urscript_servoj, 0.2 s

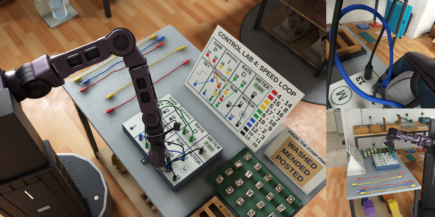R joints -1 108 -139 103 9 6 -62, -292 -494 71, -34 -36 -87, -74 67 1, 0, tips 17 41 100, 15 46 104, 5 38 53, -8 36 47, -19 35 43. Torso joints 581. Base. Camera -689 -292 1170, 49 -21 -85, -39 -92 1
servoj([-0.0174, 1.8826, -2.4273, 1.8008, 0.1495, 0.1008, -1.0888])
rq_move(255)
set_thumb([0.017, 0.041, 0.100])
set_index([0.015, 0.046, 0.104])
set_middle([0.005, 0.038, 0.053])
set_ring([-0.008, 0.036, 0.047])
set_little([-0.019, 0.035, 0.043])
set_torso([0.581])
set_base([0.000, 0.000, 0.0000])

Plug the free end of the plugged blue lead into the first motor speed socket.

servoj([-0.0333, 1.8831, -2.4025, 1.8181, 0.1490, 0.0967, -1.0847])
set_thumb([0.018, 0.065, 0.083])
set_index([0.022, 0.013, 0.080])
set_middle([0.005, 0.037, 0.053])
set_ring([-0.009, 0.036, 0.048])
set_little([-0.018, 0.035, 0.043])
set_base([0.000, 0.000, 0.0006])
